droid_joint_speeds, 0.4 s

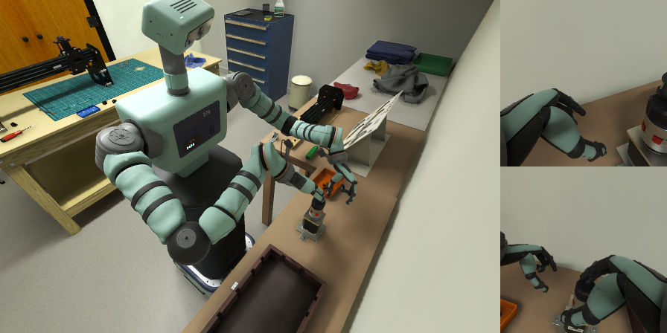R joints 75 26 -64 112 59 -100 148, 467 95 1021, 15 55 -82, 98 -20 4, 54, tips 13 6 105, 17 72 105, 5 72 106. L joints 31 39 -13 109 71 -81 74, 535 175 963, 5 -57 -82, -100 -8 0, 34, tips 13 -7 105, 13 -71 105, 5 -37 62. Torso joints 268. Base. Camera 609 -384 1577, -45 56 -69, 79 62 -1

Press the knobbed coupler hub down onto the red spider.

[0.06, 0.28, 0.19, 0.30, 0.33, -0.21, 0.09, 0.34, 0.000, 0.000, 0.000, 0.000, 0.000, 0.000, 0.003, 0.003, -0.004, -0.07, 0.20, 0.18, 0.24, 0.28, -0.18, 0.13, 0.58, 0.000, 0.000, 0.000, 0.000, 0.000, 0.000, 0.000, 0.000, 0.000, 0.002, 0.000, 0.000, 0.000]
